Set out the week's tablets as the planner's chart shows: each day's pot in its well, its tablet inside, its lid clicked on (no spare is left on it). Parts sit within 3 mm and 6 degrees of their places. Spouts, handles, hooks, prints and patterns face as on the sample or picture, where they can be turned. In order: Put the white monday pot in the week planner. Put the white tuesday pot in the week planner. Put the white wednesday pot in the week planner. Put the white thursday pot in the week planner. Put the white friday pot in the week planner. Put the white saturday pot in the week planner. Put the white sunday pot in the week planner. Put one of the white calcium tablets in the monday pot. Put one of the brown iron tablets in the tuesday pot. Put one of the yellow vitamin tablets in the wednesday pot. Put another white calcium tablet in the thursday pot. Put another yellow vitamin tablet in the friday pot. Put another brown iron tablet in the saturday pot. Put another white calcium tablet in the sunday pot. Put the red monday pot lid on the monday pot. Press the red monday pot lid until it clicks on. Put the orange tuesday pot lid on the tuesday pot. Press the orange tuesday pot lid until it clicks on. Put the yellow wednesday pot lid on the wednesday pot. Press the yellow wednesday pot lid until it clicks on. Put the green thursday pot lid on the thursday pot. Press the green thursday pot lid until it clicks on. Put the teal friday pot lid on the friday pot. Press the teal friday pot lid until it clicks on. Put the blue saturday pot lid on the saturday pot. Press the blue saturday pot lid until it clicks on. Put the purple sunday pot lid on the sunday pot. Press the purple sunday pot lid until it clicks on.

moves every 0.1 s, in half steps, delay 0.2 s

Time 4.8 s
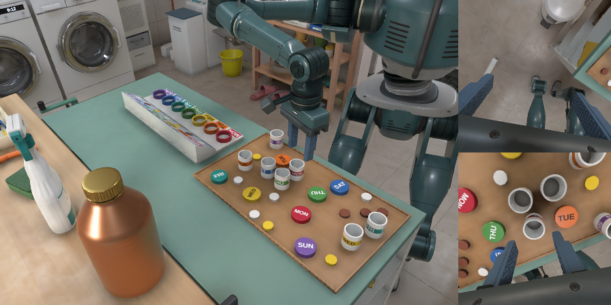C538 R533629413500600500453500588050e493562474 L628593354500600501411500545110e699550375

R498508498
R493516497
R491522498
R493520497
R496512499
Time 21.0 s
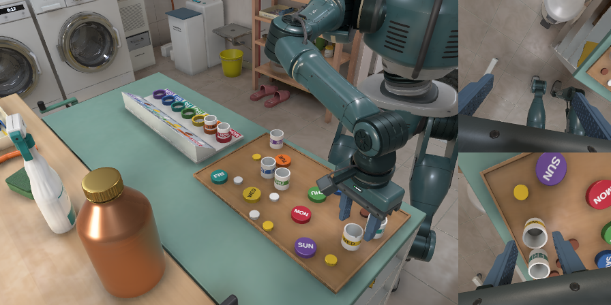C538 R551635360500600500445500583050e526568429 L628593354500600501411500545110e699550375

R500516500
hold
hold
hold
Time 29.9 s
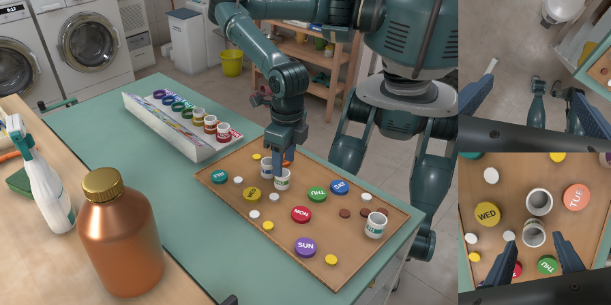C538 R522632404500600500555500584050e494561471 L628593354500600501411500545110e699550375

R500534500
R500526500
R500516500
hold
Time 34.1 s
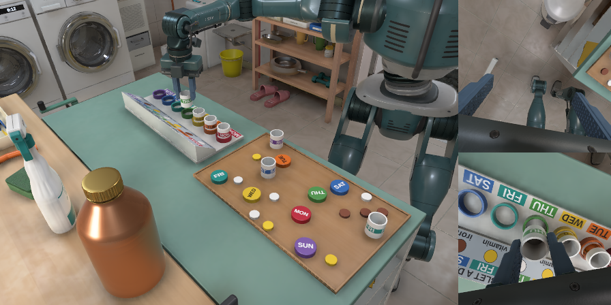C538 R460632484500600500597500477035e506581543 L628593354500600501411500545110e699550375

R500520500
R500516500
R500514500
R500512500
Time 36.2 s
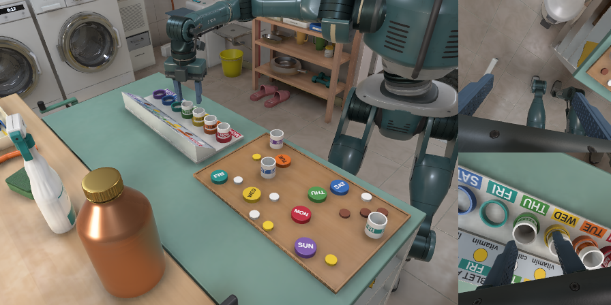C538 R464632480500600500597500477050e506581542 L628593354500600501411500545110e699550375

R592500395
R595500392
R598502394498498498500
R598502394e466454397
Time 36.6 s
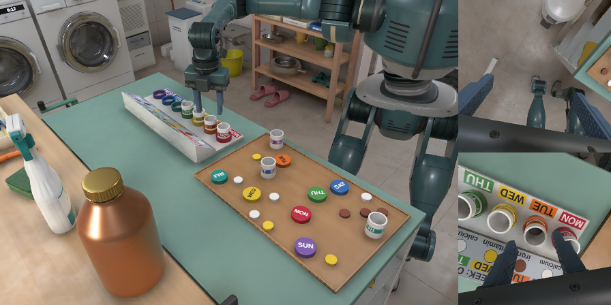C538 R481630460500600501597501476050e499575532 L628593354500600501411500545110e699550375

R596500394
R595498392
R598502394
R597500392497500496500e504466363
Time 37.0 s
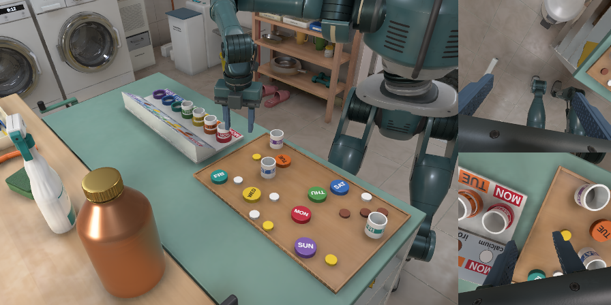C538 R501630438499600501597501477050e491565511 L628593354500600501411500545110e699550375

R595500392e518470362
R595498392e530480362
R596498394e543486365
R598500394e555492371
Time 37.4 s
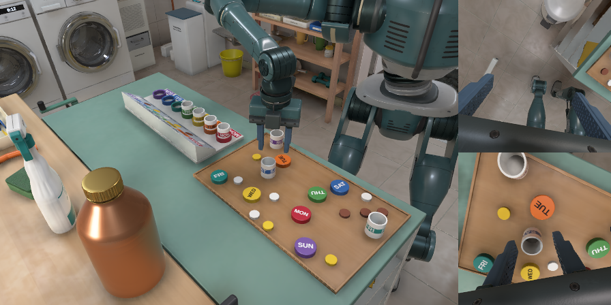C538 R521630416500600501597500477050e491558481 L628593354500600501411500545110e699550375

R598500394e566498377
R596502396500500498500e574506386
R594502396
R589506401
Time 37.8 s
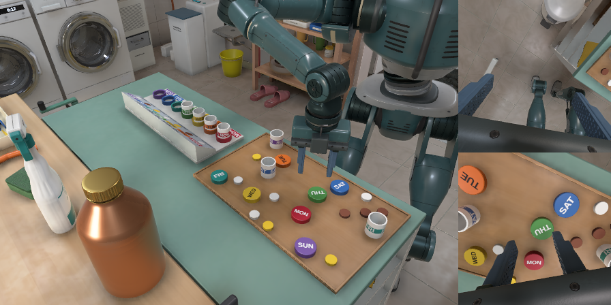C538 R541630394500600501597501477050e503556454 L628593354500600501411500545110e699550375

R579508412
R559508434
R536508456498500498500
R514506479
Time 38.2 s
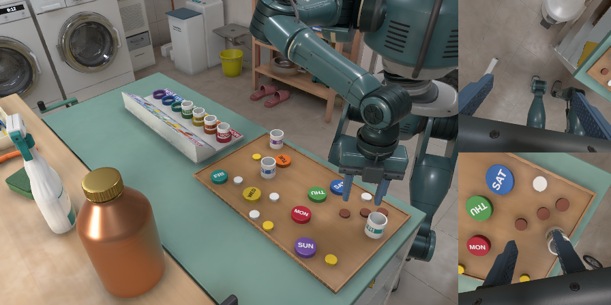C538 R559631373500600501597501477050e521560433 L628593354500600501411500545110e699550375

R504504491
hold
hold
hold
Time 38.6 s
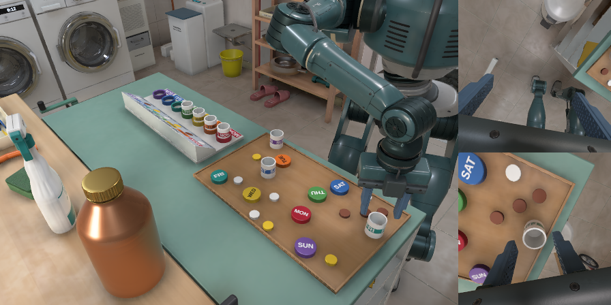C538 R565632367500600500597500477050e527562429 L628593354500600501411500545110e699550375

R498510500
R496522499
R496532499
R498532500
R500526500
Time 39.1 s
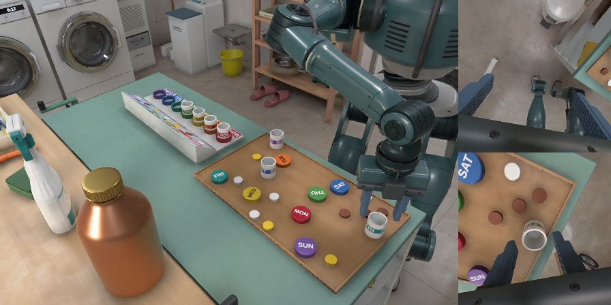C538 R564635367500600500597500477050e526563429 L628593354500600501411500545110e699550375

R500516500
hold
hold
R500500500500500500483
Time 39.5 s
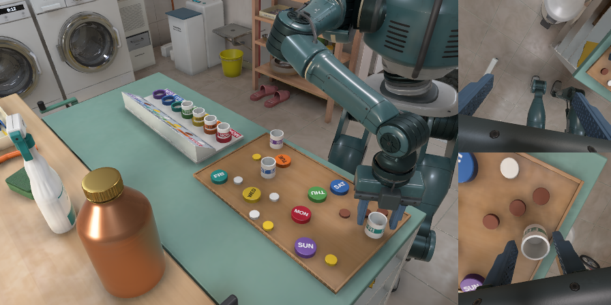C538 R564640367500600500597500477050e527566428 L628593354500600501411500545110e699550375

hold
hold
hold
hold
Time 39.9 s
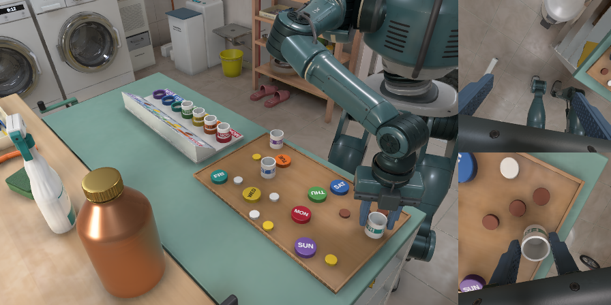C538 R564640367500600500597500477036e527566428 L628593354500600501411500545110e699550375

hold
R500490500
R497476505
R485460515500502500500
R468448533500506500500
R444442558500512500500
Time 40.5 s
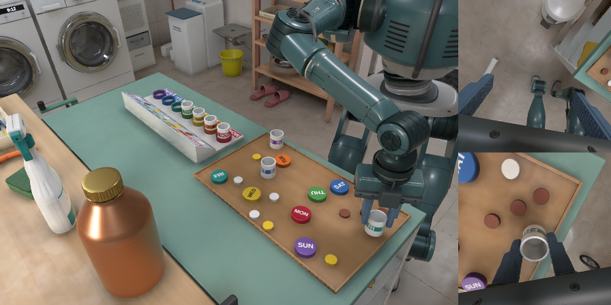C538 R564638367500600500597500477034e526565429 L628593354500600501411500545110e699550375

R424444580500516502500e421452578
R412458594500518502500e417460595
R406474602502520500500e419472607
R402488604502520500500
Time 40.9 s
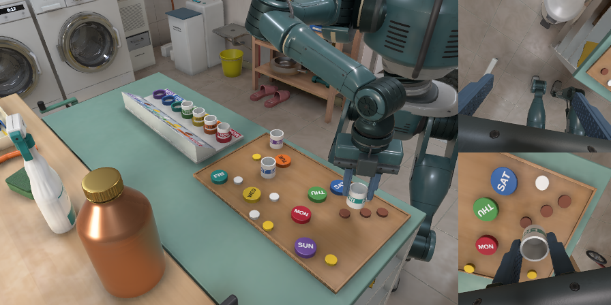C538 R551625381500600499595500468034e510554445 L628593354500600501411500545110e699550375

R402496604502520502500
R402500604502520502500
R402502606500520502500
R402502606500520502500
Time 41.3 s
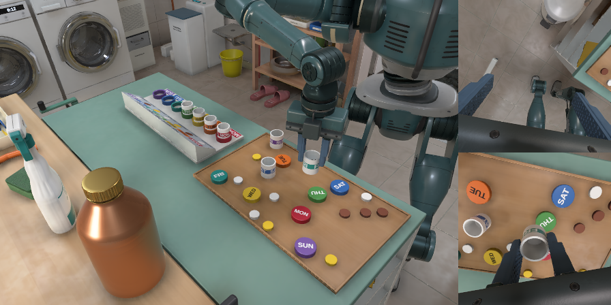C538 R534623400500600500590500456034e498553464 L628593354500600501411500545110e699550375

R400502607502522502500
R400502607502522502500
R400502607502520502500
R402500606502520502500
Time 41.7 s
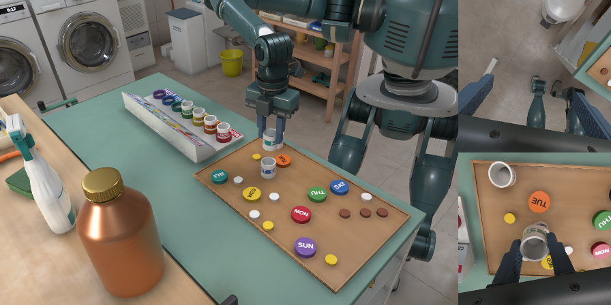C538 R514623423500600499582500443034e490558493 L628593354500600501411500545110e699550375

R402500606502520502500
R403500608502520500500
R401500609502520500500
R401500609502522502500e541550574
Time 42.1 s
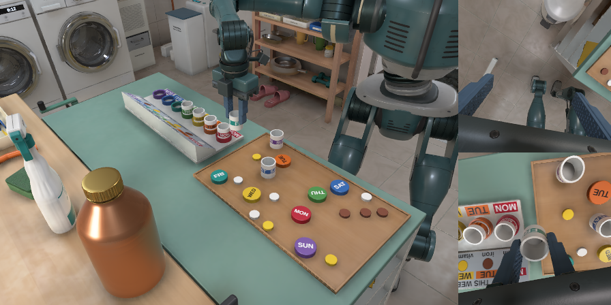C538 R495624445500600499573500432034e493568520 L628593354500600501411500545110e699550375

R403502608502522502500
R405502608502520502500
R405502608502520502500
R408504603502520500500e521518524
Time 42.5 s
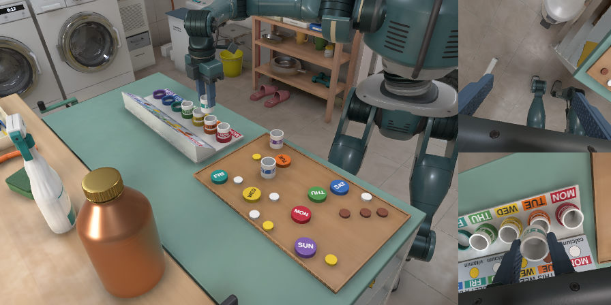C538 R475624467500600499562499422034e502579536 L628593354500600501411500545110e699550375

R415508596502518500500e513514514
R435516574502514502500e508506509
R455520551502510502500e503502504
R474518525
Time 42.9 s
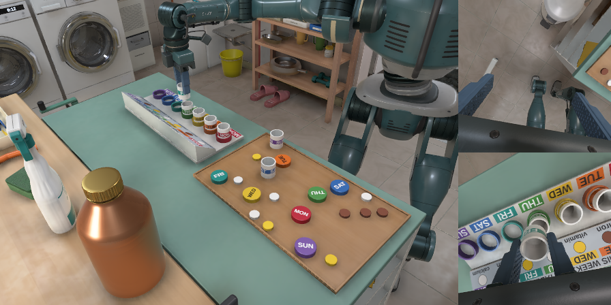C538 R457625488501600499551499414034e506583542 L628593354500600501411500545110e699550375

R488514511
R496508501
hold
R500500500
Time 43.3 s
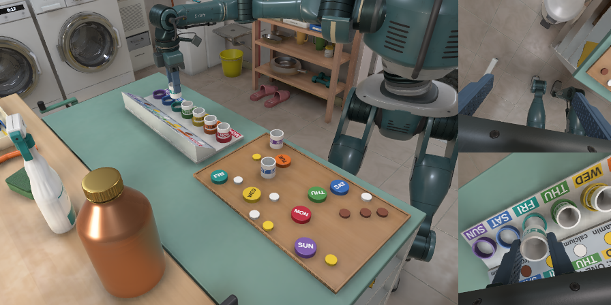C538 R450629495500600500547500412034e507583543 L628593354500600501411500545110e699550375

hold
R500502500
R502510500
R502522502
R502530502
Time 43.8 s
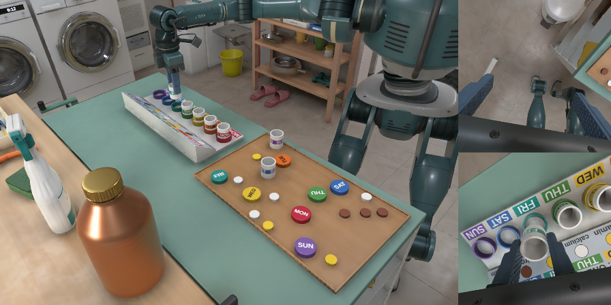C538 R450630495500600500547500412034e507583543 L628593354500600501411500545110e699550375

R502532502
R500526500
R500522500
R500518500
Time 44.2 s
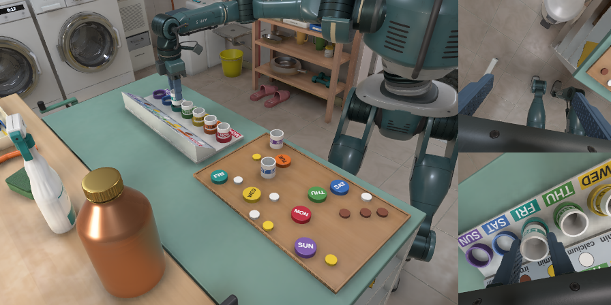C538 R451636495500600500547500412034e507583543 L628593354500600501411500545110e699550375

R500516500
R500512500e502508500
R498508500
hold
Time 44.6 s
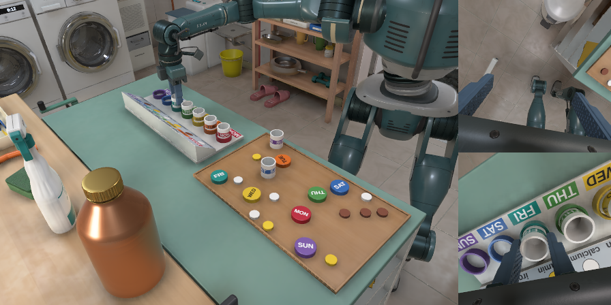C538 R451640495500600500547500412034e507583543 L628593354500600501411500545110e699550375

hold
hold
R500500500500498500508
hold
hold
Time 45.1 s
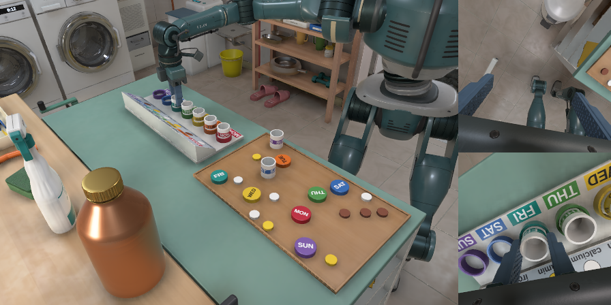C538 R451640495500600500547500412034e507584543 L628593354500600501411500545110e699550375

hold
R500496500
R500488500
R502478500
R504468497
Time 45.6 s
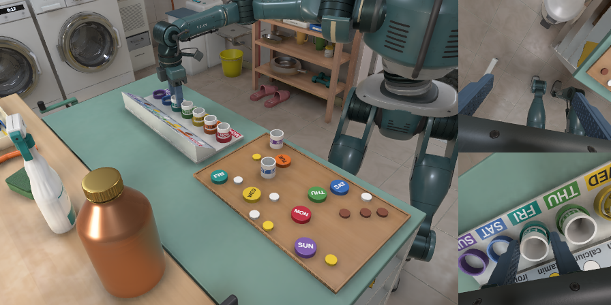C538 R451640495500600500548500412042e507584543 L628593354500600501411500545110e699550375

R511464486500502500507
R526468466
R548476440
R567488416e487496484
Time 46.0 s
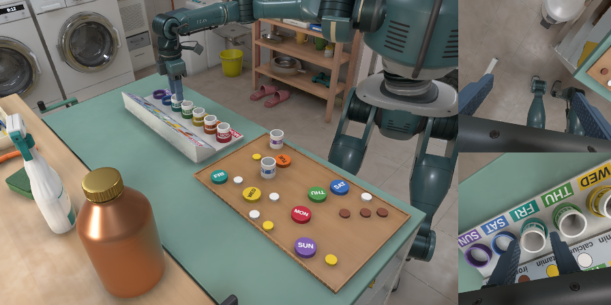C538 R452634494500600500547500412045e507583543 L628593354500600501411500545110e699550375

R580496399e482490479
R586500394498500500500e473480466
R589500389e467470455
R589502389
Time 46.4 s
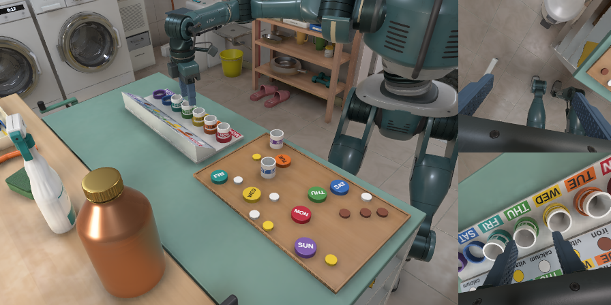C538 R464631478500600500547500412049e505582540 L628593354500600501411500545110e699550375

R589500389
R591502389500498498500
R590502387
R592504387
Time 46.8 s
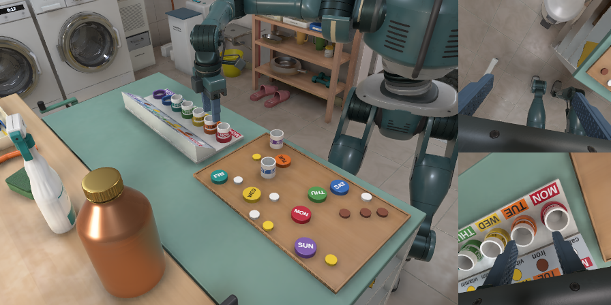C538 R483630455500600500547501412049e497573528 L628593354500600501411500545110e699550375

R593506389498500498500e481448377
R589508391e493454369
R577508404e503466379
R562508421498500498500e508480405
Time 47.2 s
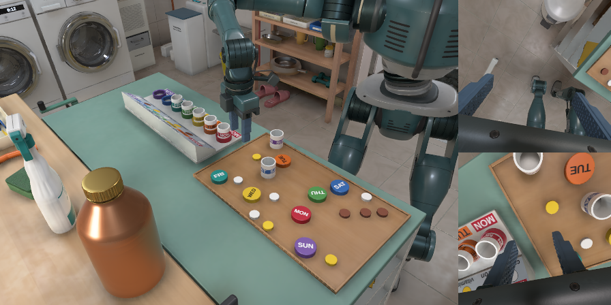C538 R502631432500600501547501412049e490562504 L628593354500600501411500545110e699550375

R543508447
R521506472
R506504489
hold
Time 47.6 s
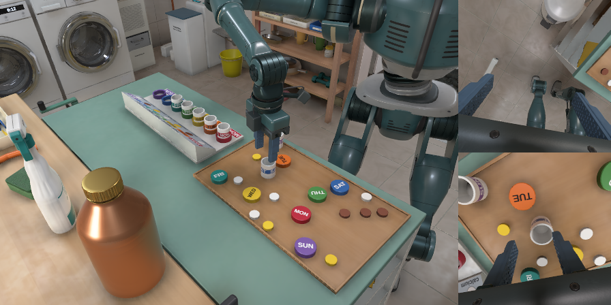C538 R515632415500600501547501412049e492557482 L628593354500600501411500545110e699550375

R500500500
hold
hold
R500510500
R500522500
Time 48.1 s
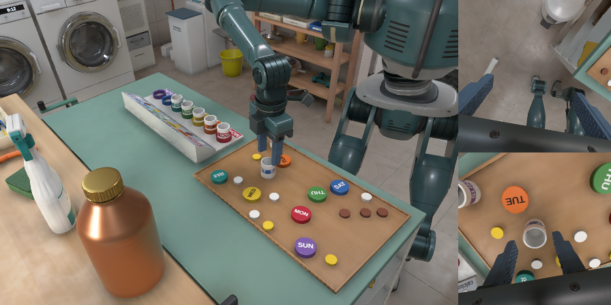C538 R515633415500600500547500412049e492557482 L628593354500600501411500545110e699550375

R500532500
R500534500
R500526500
R500516500
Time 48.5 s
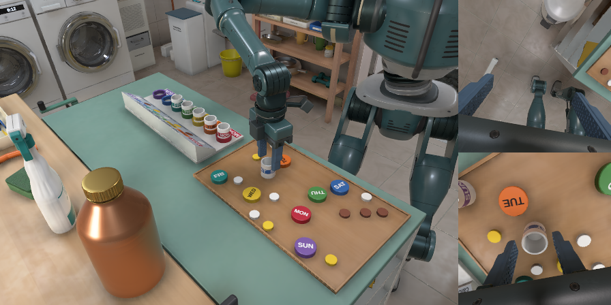C538 R515638415500600500547500412049e492558481 L628593354500600501411500545110e699550375

hold
hold
R500500500500498500484
hold
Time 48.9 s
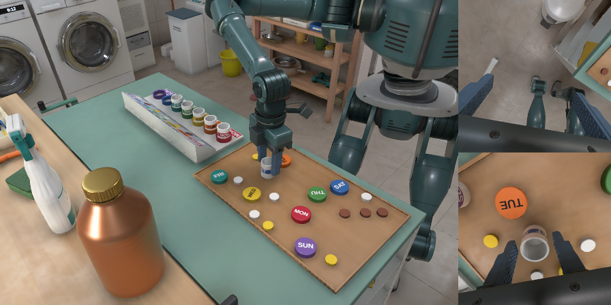C538 R515641415500600500547500412049e491560480 L628593354500600501411500545110e699550375

R500502500
hold
hold
hold
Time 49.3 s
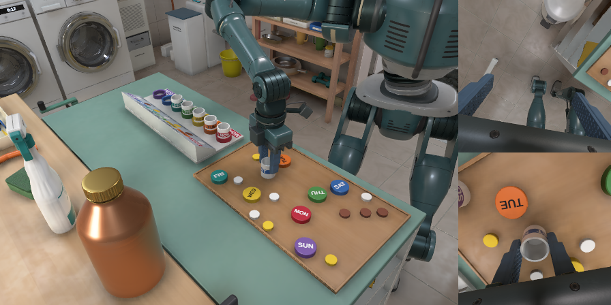C538 R515641415500600500548500412035e491560480 L628593354500600501411500545110e699550375

R498490502500502500500
R493478507
R478460525500506500500
R462446544500512500500
R438442571500520500500
R422444592500524500500
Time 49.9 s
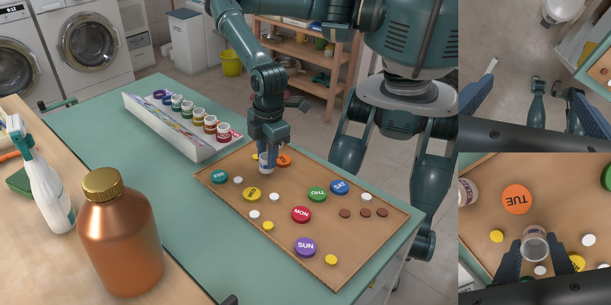C538 R513636417500600500546500411035e491559484 L628593354500600501411500545110e699550375

R413458606500526502500
R409472609500528502500
R407488610502528502500
R407496611502528502500
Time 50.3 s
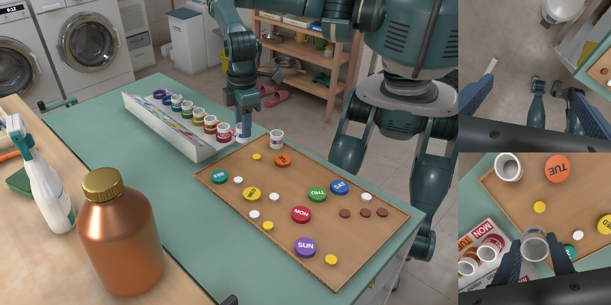C538 R497625438500600499529499404035e492566515 L628593354500600501411500545110e699550375

R408500613502528500500e541560584
R408500613502530500500
R409502611502530502500
R409502611502528502500
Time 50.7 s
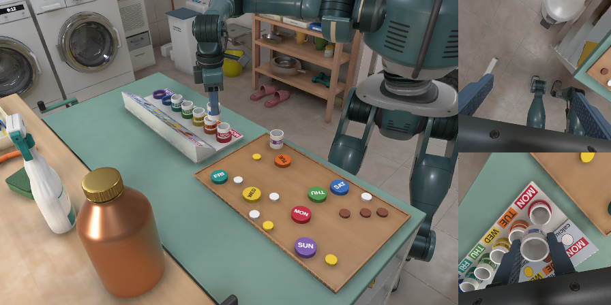C538 R478624461501600499509499400035e500578534 L628593354500600501411500545110e699550375

R407500611502528502500e526528532
R409500611502528502500e518522519
R411504607502528502500e510512510
R416510602502526502500e505504505
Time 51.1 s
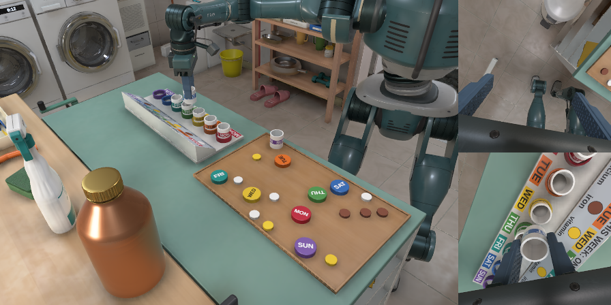C538 R462624481501600499491499400035e505583540 L628593354500600501411500545110e699550375

R430516583500520502500
R449520561500514502500
R470518534502510502500
R485514515
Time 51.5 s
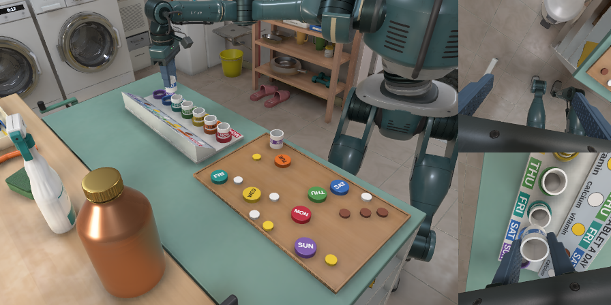C538 R444627503501600499472499404035e506584542 L628593354500600501411500545110e699550375

hold
R498502500
hold
hold
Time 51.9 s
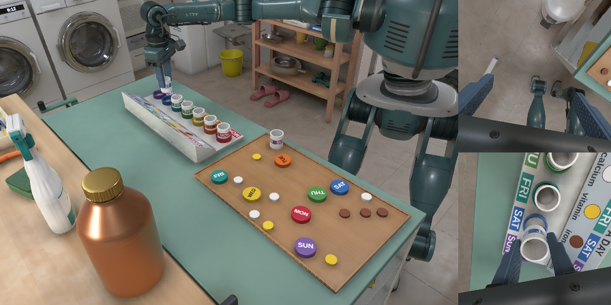C538 R441630506501600500469500405035e506584541 L628593354500600501411500545110e699550375

R500512500
R502522500500498500500
R502530500
R500532498
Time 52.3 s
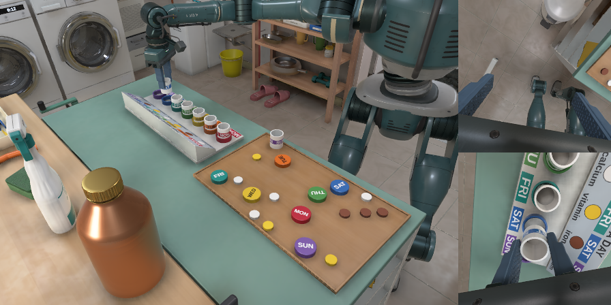C538 R441631506500600500469500405035e506584542 L628593354500600501411500545110e699550375

R500528500
R500520500
R500516500e502510500
R500516500
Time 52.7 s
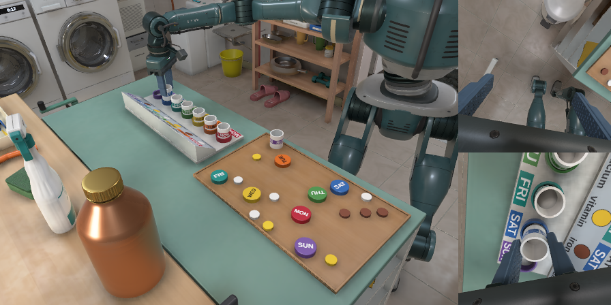C538 R442637506500600500470500405035e507584542 L628593354500600501411500545110e699550375

R500514500
R500508500
R500504500
hold
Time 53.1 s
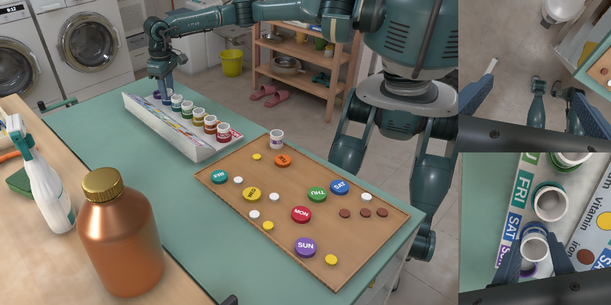C538 R442640506500600500470500405035e507585542 L628593354500600501411500545110e699550375

hold
R500502500500500500508
hold
hold
hold
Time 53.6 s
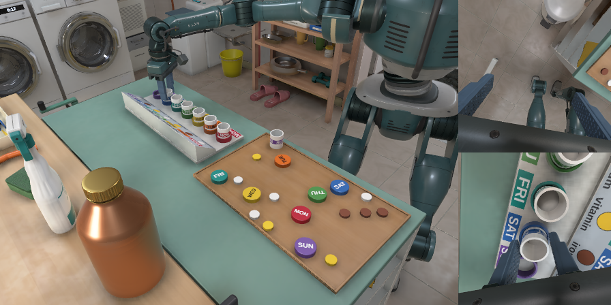C538 R441641506500600500470500405043e507585542 L628593354500600501411500545110e699550375

R500494500
R500488500
R500478500
R502468498
R514464489500498500507
